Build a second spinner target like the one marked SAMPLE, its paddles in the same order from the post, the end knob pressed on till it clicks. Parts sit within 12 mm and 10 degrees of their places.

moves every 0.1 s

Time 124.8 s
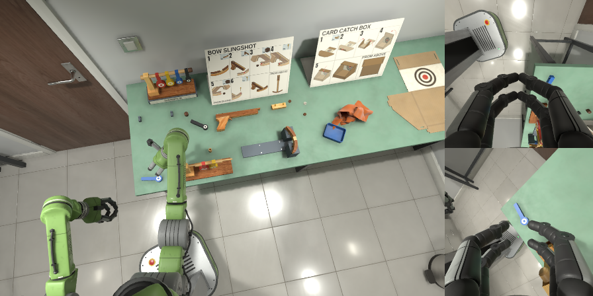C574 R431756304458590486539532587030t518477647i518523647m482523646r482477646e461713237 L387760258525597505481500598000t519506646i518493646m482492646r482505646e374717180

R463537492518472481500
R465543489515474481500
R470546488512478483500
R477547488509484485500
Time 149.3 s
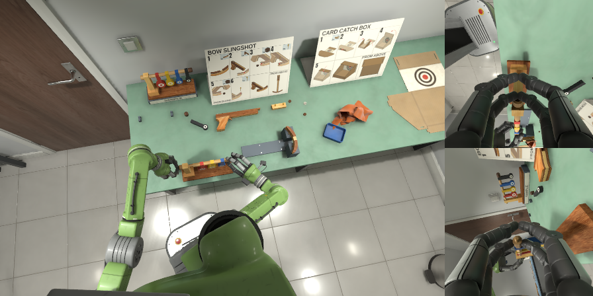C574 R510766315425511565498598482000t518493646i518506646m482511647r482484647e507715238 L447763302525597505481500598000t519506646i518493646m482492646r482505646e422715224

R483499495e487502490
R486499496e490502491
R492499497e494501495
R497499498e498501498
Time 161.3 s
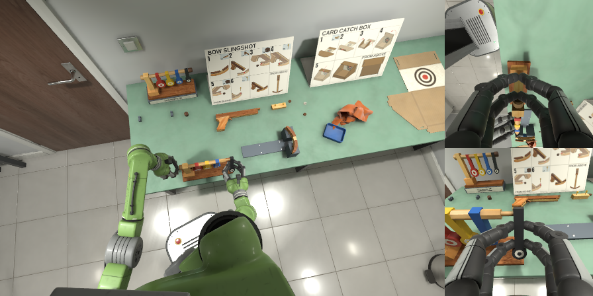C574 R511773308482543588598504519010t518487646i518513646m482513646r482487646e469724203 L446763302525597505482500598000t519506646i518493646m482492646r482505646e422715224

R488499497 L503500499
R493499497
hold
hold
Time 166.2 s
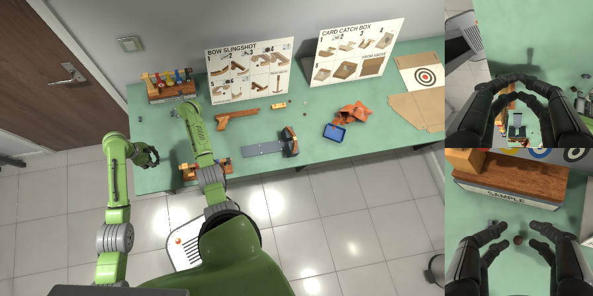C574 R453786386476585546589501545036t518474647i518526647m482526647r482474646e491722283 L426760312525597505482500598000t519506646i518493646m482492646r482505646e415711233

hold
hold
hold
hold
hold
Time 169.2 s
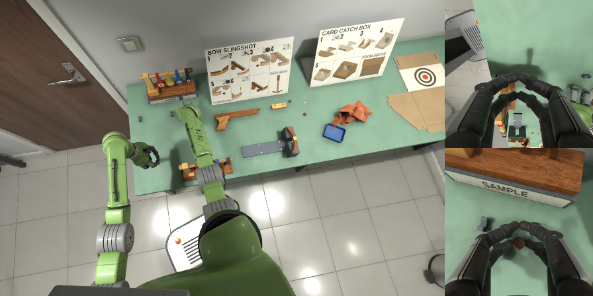C574 R452794386476585547589499546000t518494647i518508647m482517646r482481646e490724284 L426760312525597505482500598000t519506646i518493646m482492646r482505646e415711233

Rt500515491i500478487m500476489r500523490
Rt500509495i500487493m500486494r500514494
Rt500500499i500498499m500497499r500504499
Ri500499499r500503499
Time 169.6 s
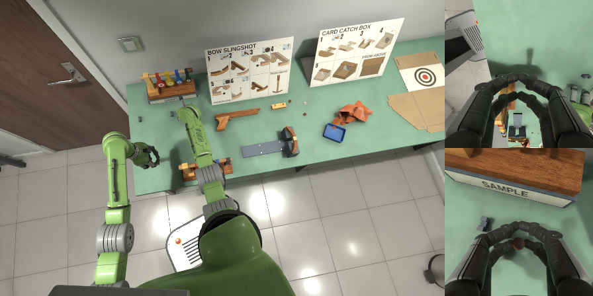C574 R452794386476585547589499546000t518494645i518506645m482515646r482483646e490724284 L426760312525597505482500598000t519506646i518493646m482492646r482505646e415711233

Rt500500499i500499499m500497499
Rr500503499
Rt500501500
hold
hold
Rt500502499
Ri500498499
hold
Rt500502500i500497499
hold
hold
hold
hold
hold
hold
hold
hold
Lr500497498
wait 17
Lr500496499
hold
hold
hold
Li500504498
hold
hold
hold
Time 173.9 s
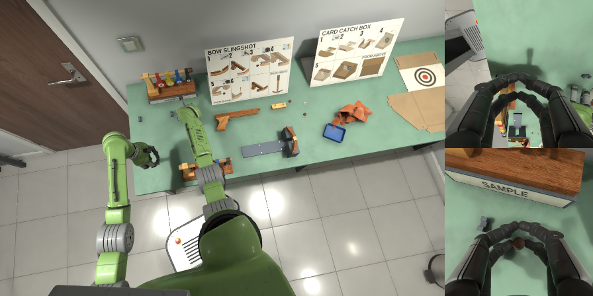C574 R452794386476585547589499546000t518494646i518507645m482516646r482482646e490724284 L426760312525597505482500598000t519506646i518493646m482492646r482505646e415711233

R500488498 L499505497500501500500
R500477498 L498509496500502500500
R500470499 L498508496
R500473499 Li500503499
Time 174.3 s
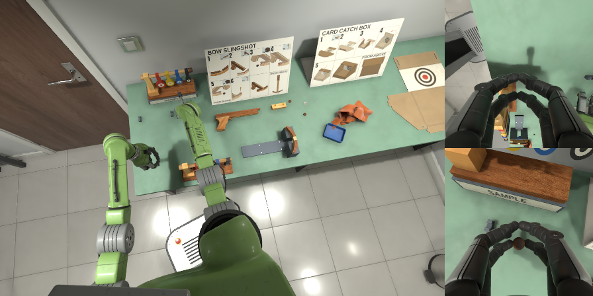C574 R452786386476585548589499546000t518494646i518507645m482516646r482482646e490723283 L425763312525597504483500599000t519506646i518493646m482492646r482505646e415712232

R500483499
R500493499
hold
hold
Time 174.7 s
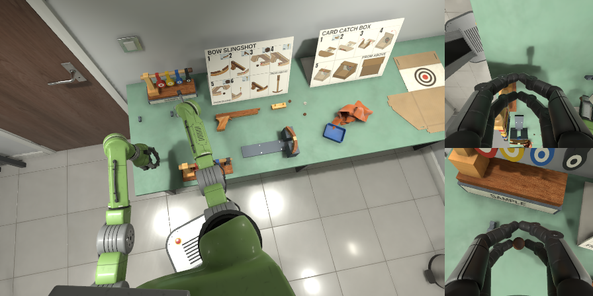C574 R452783386476585547589499546000t518494646i518507645m482516646r482482646e490723283 L425763312525597504483500599000t519506646i518493646m482492646r482505646e415712232

hold
L500499498 B497498500
B487492501
B473484502
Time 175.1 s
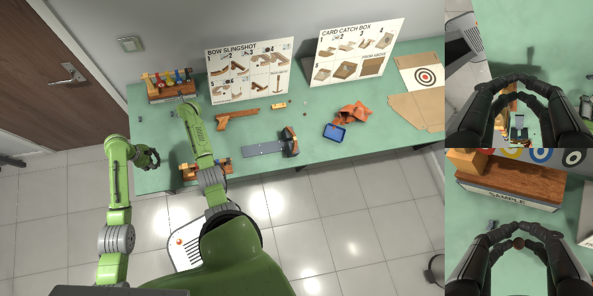C574 R453784386476585547589499546000t518494646i518507645m482516646r482482646e492723282 L426763311526597504483500599000t519506646i518493646m482492646r482505646e417712231

R503497496500500501500 B463478503
B462478503
B471483503
B485491501
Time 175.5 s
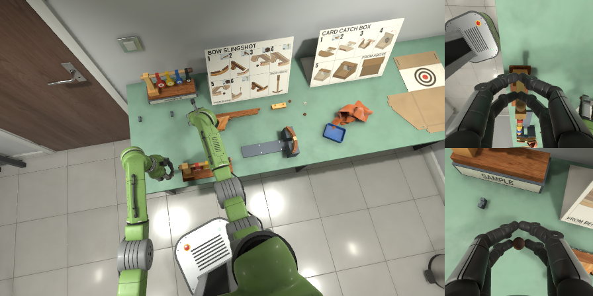C574 R469782374474584548588501547000t518494646i518507645m482516646r482482646e505723273 L443761299524597505482499598000t519506646i518493646m482492646r482505646e430713222

hold
hold
hold
hold
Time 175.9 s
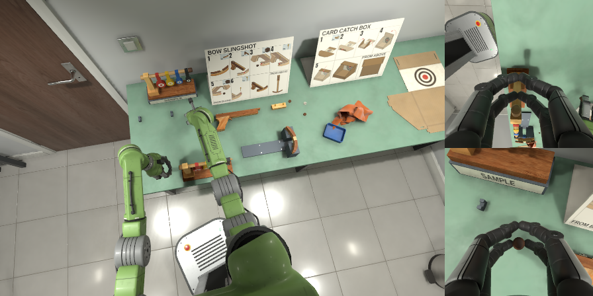C574 R465784377476585547588500547000t518494646i518507645m482516646r482482646e506722273 L439763302526597504482501598000t519506646i518493646m482492646r482505646e431712222

hold
hold
hold
hold
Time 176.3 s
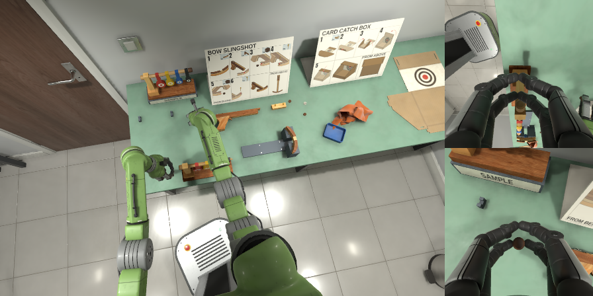C574 R468782375475584547588500547000t518494646i518507645m482516646r482482646e506723272 L442762300525597505483500598000t519506646i518493646m482492646r482505646e431712221

L496502502500500499500
hold
L499499499500500500500
hold
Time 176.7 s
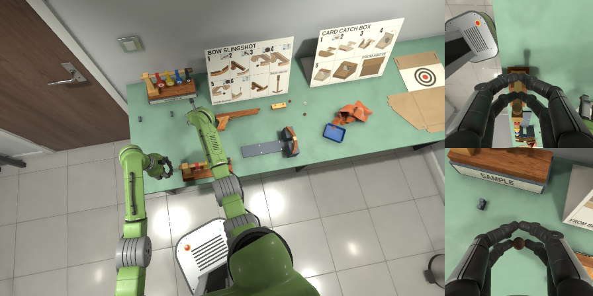C574 R466783376475585547588500547000t518494646i518507645m482516646r482482646e506723273 L440763302526597504483500598000t519506646i518493646m482492646r482505646e431712222

hold
hold
hold
hold
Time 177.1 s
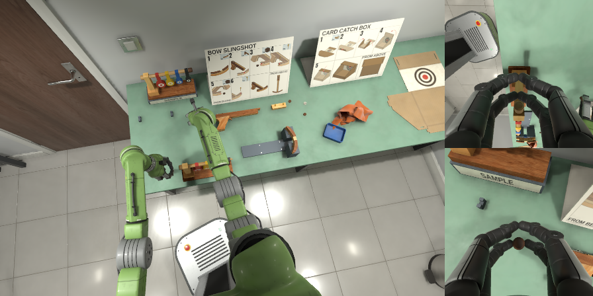C574 R467783376475585547588500547000t518494646i518507645m482516646r482482646e506723273 L441763301525597504483500598000t519506646i518493646m482492646r482505646e431712222

hold
hold
Lr500497498
R503497496500501501500
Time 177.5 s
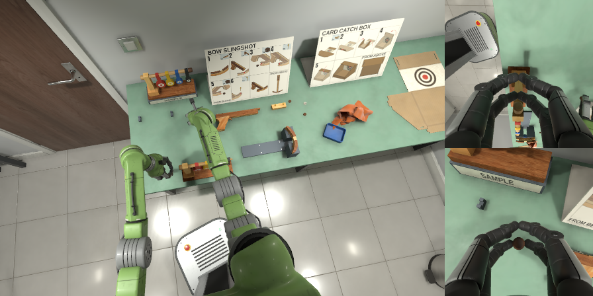C574 R467783376475585547588500547000t518494646i518507645m482516646r482482646e506723273 L441763301525597504483500598000t519506646i518493646m482492645r482505646e431712222

R512492488500502505500 L502499498m500503499
R522486480500504510500 L503499499
R532482471499506516500 L504499499r500497499
R538479466498508522500 L504499498
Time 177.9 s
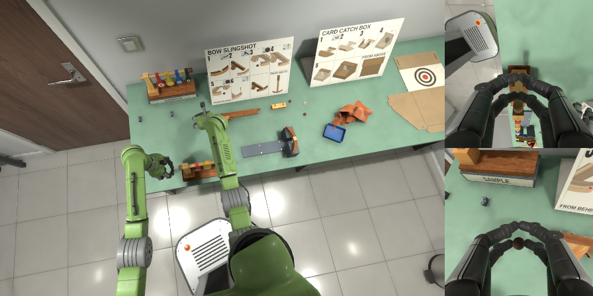C574 R476777367465580548590515541000t518494646i518507645m482516646r482482646e513727263 L442763301525597504482500598000t519506646i518493646m482492646r482505646e431712222

R543479462496509527500 L503499498
R545480462495510530500 L502499499
R546483462493510532500 L502499500
R546486462490509534500
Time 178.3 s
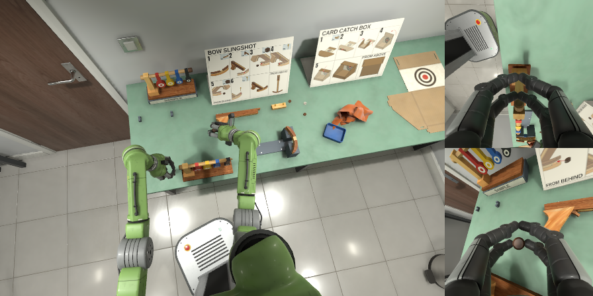C574 R494769352441564549580554525000t518494646i518507645m482516646r482482646e522731246 L443762301525597504483500598000t519506646i518493646m482492646r482505646e432712222

R546488462488507536500 L501499499
R545490461487506537500
R544493459486504537500 Lr500496499
R543496457484502536500
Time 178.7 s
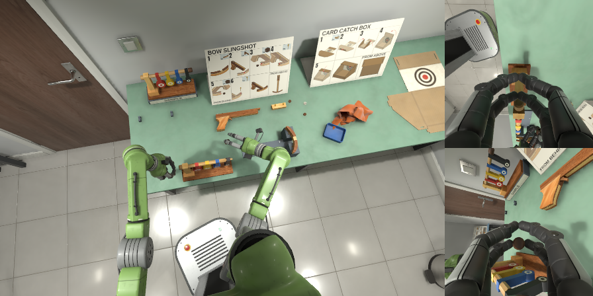C574 R512765336419537545544590506000t518494646i518507646m482516646r482482646e527732240 L443762301525597504483500598000t519506646i518493646m482492646r482505646e432712222

R541498456484499534500
R536500456484498530500 Li500504498
R525501460487497524500 Lm500504499
R514502466490497518500
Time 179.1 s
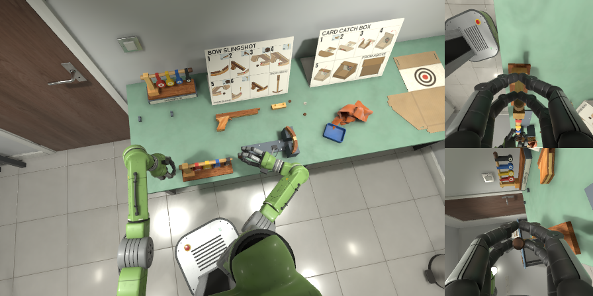C574 R524765320409512539507599487000t518494646i518507645m482516646r482482646e533730241 L443762301525597504483500598000t519506646i518493646m482491646r482504646e432712222

R502501475493497512500
R494501484496497507500
R494500492
Re498503498
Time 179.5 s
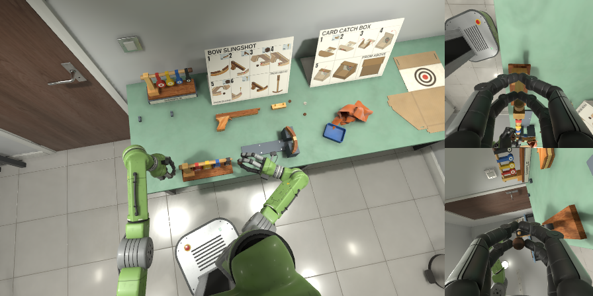C574 R523765314407506536499598482000t518494646i518507645m482516646r482482646e534730240 L443762301525597504483500598000t519506646i518493646m482492646r482505646e432712222

R500499498
hold
L500499499
hold
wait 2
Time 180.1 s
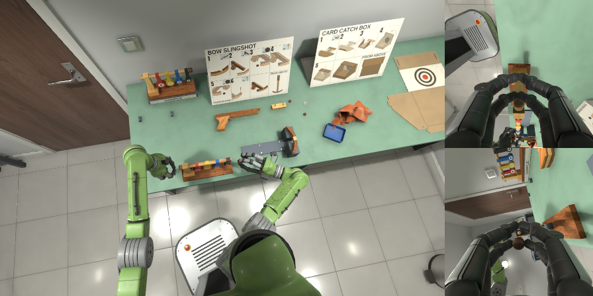C574 R524765314407506536499598482000t518494646i518507645m482516646r482482646e534730240 L443762301525597504483500598000t519506646i518493646m482492646r482505646e432712222

hold
hold
hold
Li500503499
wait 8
R497499501 L503500499
R495500504500501500500 L506500500
R493501506 L507500501
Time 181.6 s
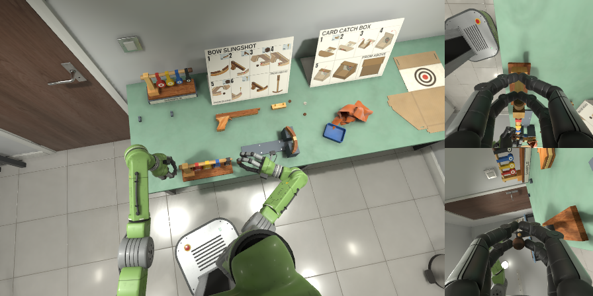C574 R522765316407506537499598482000t518494646i518507645m482516646r482482646e533730240 L445763302525597504483500598000t519506646i518493646m482492646r482505646e432712223

R492501507 L506500501
R491500506 L504500500
R492500504500501501500
R492499501 Lm500503498
